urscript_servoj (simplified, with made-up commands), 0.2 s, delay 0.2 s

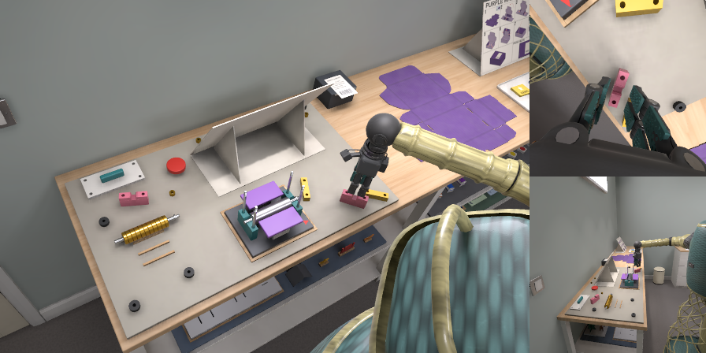R joints 139 102 37 125 -99 -91 -6, 482 -549 107, 1 1 -100, 54 -84 0, 36. Torso joints 726. Base. Camera 130 248 1097, 43 -46 -78, -65 -76 10
servoj([2.4265, 1.7754, 0.6537, 2.1730, -1.7339, -1.5912, -0.1018])
rq_move(174)
set_torso([0.726])
set_base([0.000, 0.000, 0.0000])

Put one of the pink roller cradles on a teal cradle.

servoj([2.4100, 1.7845, 0.6409, 2.1669, -1.7588, -1.5730, -0.0898])
set_base([0.000, 0.000, -0.0003])
